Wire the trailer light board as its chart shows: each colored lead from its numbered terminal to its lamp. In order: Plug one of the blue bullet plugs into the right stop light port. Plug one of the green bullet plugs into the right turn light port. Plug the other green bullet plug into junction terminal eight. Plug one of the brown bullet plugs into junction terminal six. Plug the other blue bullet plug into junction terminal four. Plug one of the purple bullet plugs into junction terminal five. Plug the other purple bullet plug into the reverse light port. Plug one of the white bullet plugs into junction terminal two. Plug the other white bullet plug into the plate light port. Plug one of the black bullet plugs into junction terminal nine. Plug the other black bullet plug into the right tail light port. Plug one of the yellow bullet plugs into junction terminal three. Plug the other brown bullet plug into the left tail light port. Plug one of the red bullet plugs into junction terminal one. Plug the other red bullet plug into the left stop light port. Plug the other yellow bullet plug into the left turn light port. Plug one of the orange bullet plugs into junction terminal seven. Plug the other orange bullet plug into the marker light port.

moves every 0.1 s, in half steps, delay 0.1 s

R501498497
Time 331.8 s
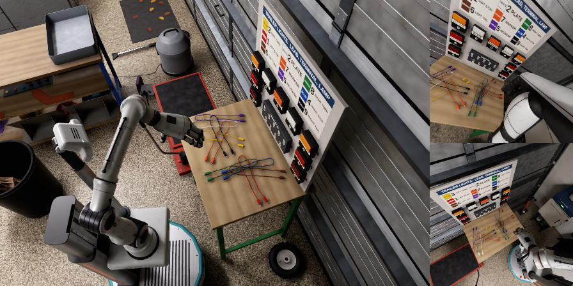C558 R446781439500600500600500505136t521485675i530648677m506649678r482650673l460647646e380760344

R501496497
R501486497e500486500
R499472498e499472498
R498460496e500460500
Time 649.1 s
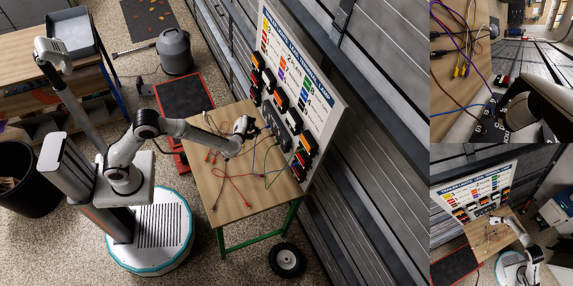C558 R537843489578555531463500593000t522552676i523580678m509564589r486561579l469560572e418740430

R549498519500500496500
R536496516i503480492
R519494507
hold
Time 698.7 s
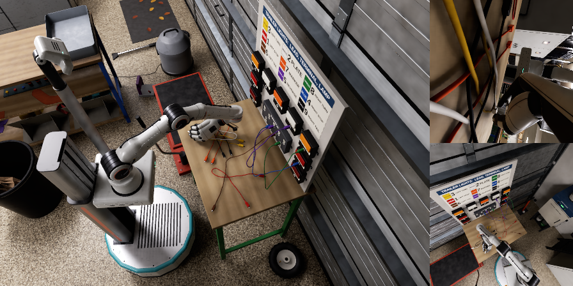C558 R445883516424550542451500413008t521546676i522588678m509562605r486557594l470555584e437787472

R499506498
hold
hold
hold
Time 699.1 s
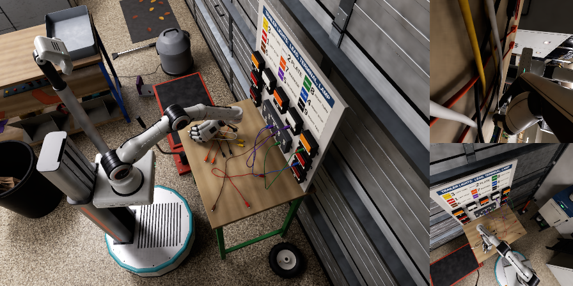C558 R445885516425550543451500413008t521546676i522588678m509562605r486557594l470555584e437788472

R496500497t500503501i501494500
R496502497500498500500
Rt500504500i501494500
Rt500506500i501492500
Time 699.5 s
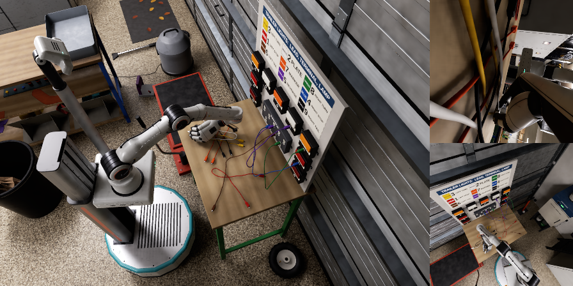C558 R445885516424550542451500413004t521548677i522585679m509562605r486557594l470555584e437788472

Ri501492499
Rt500505500i501491499
Rt501504498i502490497
Rt502512495i503483494m500500497r500501496l500501497
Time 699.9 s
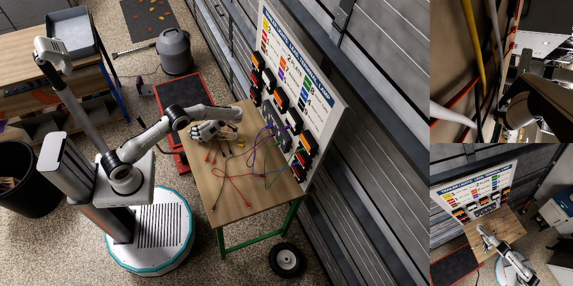C558 R445885516424550542451499413000t521551677i522582680m509562605r486557594l470555584e437788472

Rt502520493i504476491m500499495r500500496l501500496
Rt502521492i504475490r500500496l501501496
R499498498500500500500t502520493m500500495r500500496l501501496
Rm500500495r500500496
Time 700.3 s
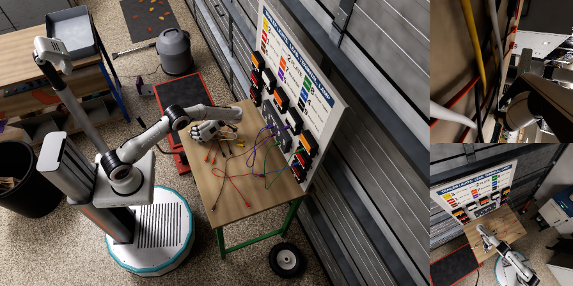C558 R444885516424550542451499413000t521553676i522581679m509561600r486557590l470556580e437788472

Rr500501496l500501497
Rm500500496r500501496l500501497
Rt502517495i503480493m500500497
Rt501507498i502491497m500500499r500499500l501500500
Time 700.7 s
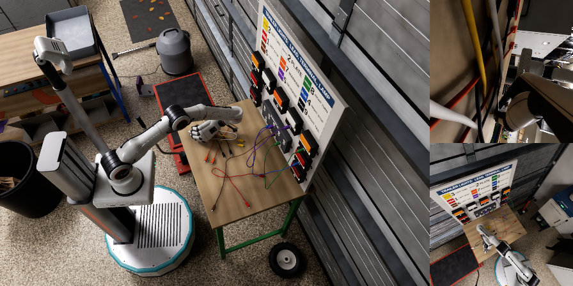C558 R444885516424550542451499413000t521552676i523580679m509562595r486558585l470558576e437788472

R498500501501500497500t500499500i500501500m500500502r500499502l500499502
hold
Rt500499500i500502500
Rt500498500i500502500r500500501
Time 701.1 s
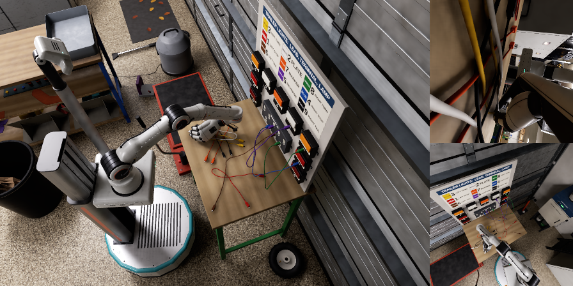C558 R445885516424550542452500413001t521550677i522582679m509562596r486557586l469557578e437788472

Rt500496500i499505500m500500501l501500501
Rt500493500i499508499m500500503r500500503l501500502
Rt500495500i499509499l501498504
Rt500499500m500500503r500500503
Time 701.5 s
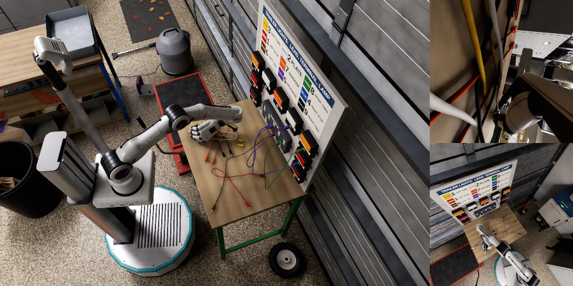C558 R445885516424550542451500413008t521545677i522586678m509562599r487557588l470557579e437788472

Rm499500503r499500503l500499503
Rt501504499i500499499m499500505r499500504l500500503
Rt501509498i501492498m500500501r499501500l500501500
Rt501510498i501490498m500500495r500500496l501501496
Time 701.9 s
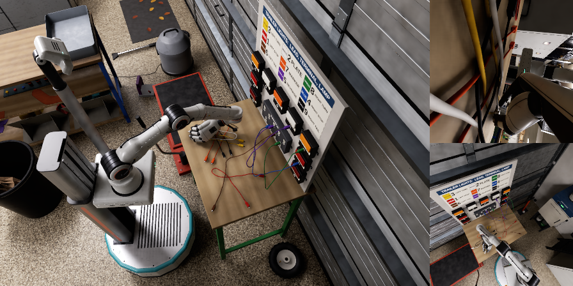C558 R445885516424550542451500413009t521546676i522590677m509562603r486557592l470555583e437788472

R497498499m500500495l501501496
R494498501t501503499m500500496r500500496l501501496
R492498502t501499500i500500501m500500496r500501496l501501497
R492498502i499501501m500500496r500501496l500501497
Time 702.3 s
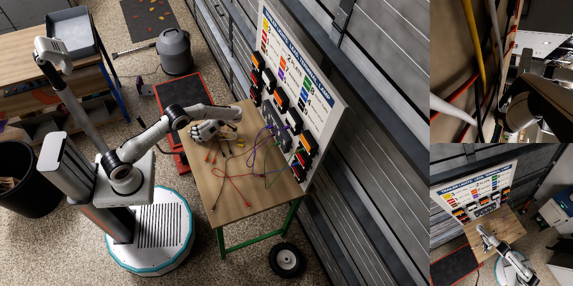C558 R444885516424550542451500413000t521552675i523583676m509562598r486557587l470557579e437788472

R496498500t500499501i500502501m500500496r500501497l500501497
Ri500501500m500500499r500502499l500500499
Rm500500501r500501501l500500501
Rt500499500i500499500
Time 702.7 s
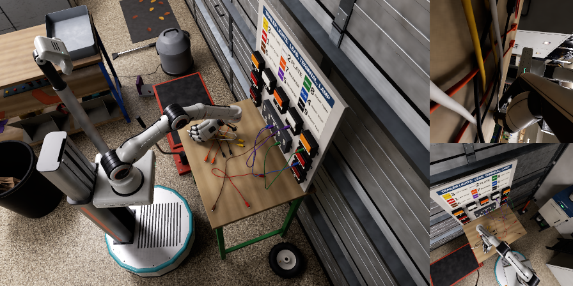C558 R444885517424550542451500413002t522551676i523585677m509562594r486559584l469558576e436787472

Rt500498500i499500500m500500502r500500502l501500502
Rt500497500i500501500m500500503r500500502l501499502
R498500496t500496501i500502501m500500504r500499503l501499502
Rm499500505r500499503l500499503
Rm499500504r500499504l500499503
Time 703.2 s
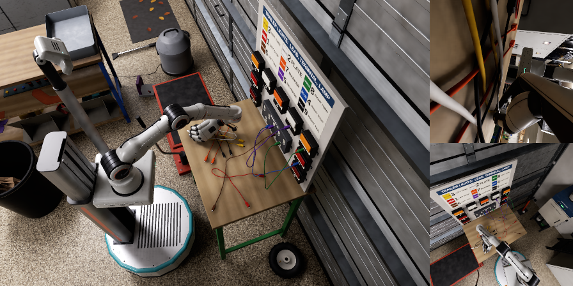C558 R444885517424550542451500413004t521548676i522585677m509562598r486558587l470557579e436787472

Rm500500503l500499503
Rm500500502
Rt501506499i500499499m500500502r499500501
Rt501512497i501493498m500500499r499500499l501501499
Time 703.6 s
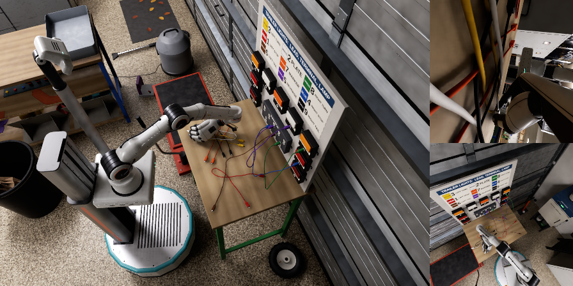C558 R444885517424550542451500413006t521546677i522585678m509562602r486557591l469555582e436787472

Rt502519495i502486495m500500496r500501496l501501497
Rt502519494i503482494l501501496
Rm500500496r500501496
Ri503482494m500500496r500501496l501501497
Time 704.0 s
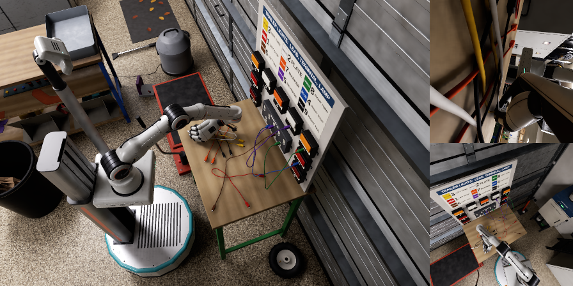C558 R443885516424550542451500413000t522554675i523583677m509562599r486558587l470556579e436787472

Rm500500496r500501496l501501497
Rm500500496r500501496l500501497
Rt502516494m500500496r499501496l500501497
hold
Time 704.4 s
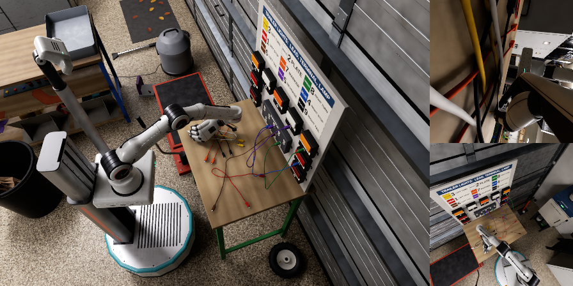C558 R444885516424550542451500413000t521554675i523582677m509562594r486559583l470558575e436787472

Rm500500496r499501497l500501498
hold
Rm500501497r500502498l500501499
hold
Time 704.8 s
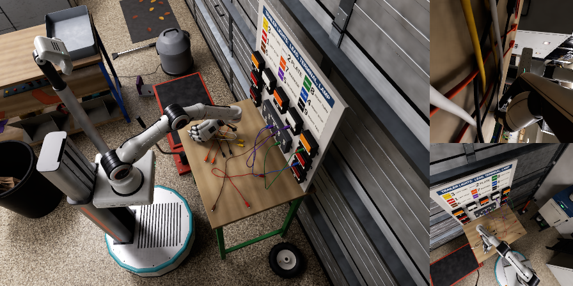C558 R444885516424550542451500413000t521554675i523582677m509563590r485560580l469559573e436787472

hold
Rt501510497i502489496
Rt500502500i500498500r500499500
Rt500499500i500501500m500499501
Rt500499500i500502500
R497500499t500499500i500502500
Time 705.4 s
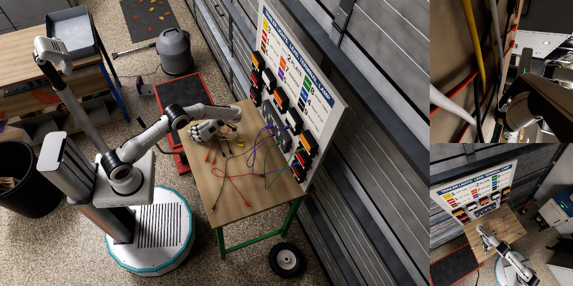C558 R444885517424550542451500413000t521552676i522583678m509563589r486560580l469560573e436787472

Rt500498500i499503500
Rt500498499i499504500
hold
Ri499504500
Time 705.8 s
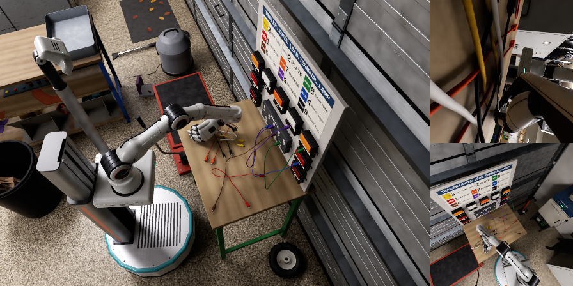C558 R444885517424550542451500413002t521550676i522585677m510563590r486560580l469560573e436787472

hold
hold
Ri500501501
R499496498t500494502i499502501m499499515r500497514l501496512
R499492498t501499501i500499500m499499514r500497513l501496511
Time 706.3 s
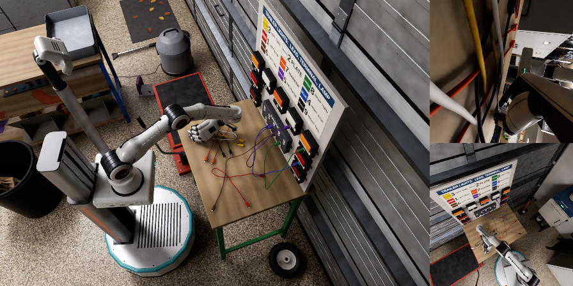C558 R444885517424550542451500413005t521550675i522588677m510562590r486560580l469559573e436787472

R497492499t500495501i500500501m499500509r500498508l501498506
R493494499m500500503r500500503l501500503
R491498500t500497501m500501503r500500502
R490500503
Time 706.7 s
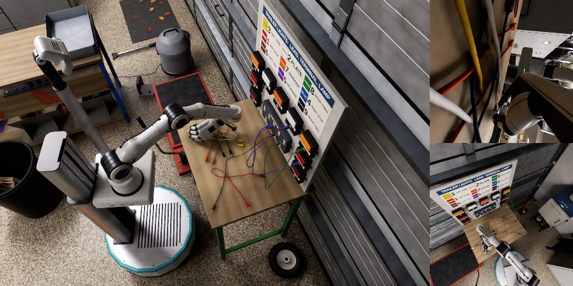C558 R443884517424550542451500413010t521544676i522590679m509561603r486557592l470556583e436786472

R492500502l500500501
R496502500
hold
R498502496
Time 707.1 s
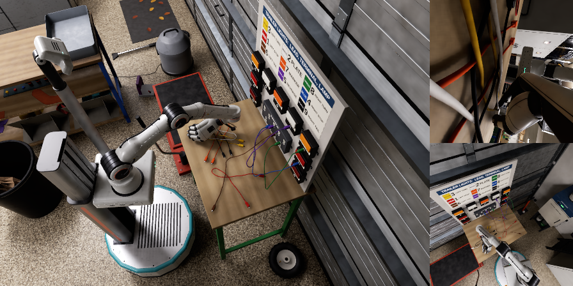C558 R442885517424550542451500413011t521544677i522589679m509562606r486557594l470556585e436786473

Ri500500499
hold
R497500499i500500499
Rt500506499i500496500
Rt501506500
hold
